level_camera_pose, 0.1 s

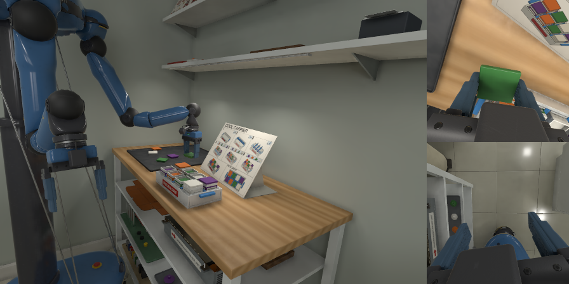R -296 266 516, 22 95 -22, -71 0 -70, 94. L -93 319 1184, 0 100 1, 78 0 -63, 57. Base. Camera 1232, 1 20 98, 100 -6 0
R426566379522595478429500430094 L477580546500600501578500437057 B500500500

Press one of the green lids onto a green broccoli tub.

L478580533500600500571500429047
